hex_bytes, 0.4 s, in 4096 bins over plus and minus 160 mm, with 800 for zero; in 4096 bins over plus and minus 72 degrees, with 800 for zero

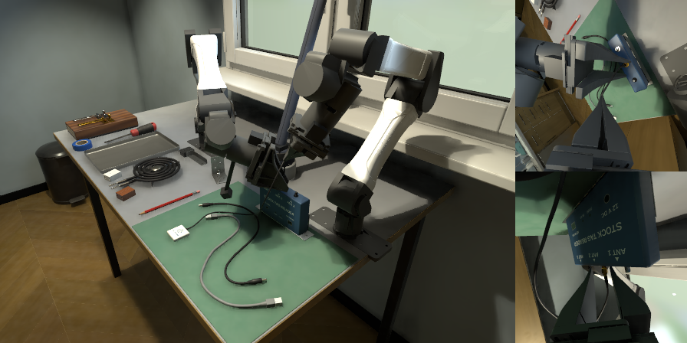R 56 406 657, 93 36 -8, 8 1 100, 28. L 58 314 619, -51 86 3, 85 51 -12, 0. Camera 513, 0 49 87, 100 1 0

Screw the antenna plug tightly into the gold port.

80F84A7FF7D48018019F5800800800800800800FFF
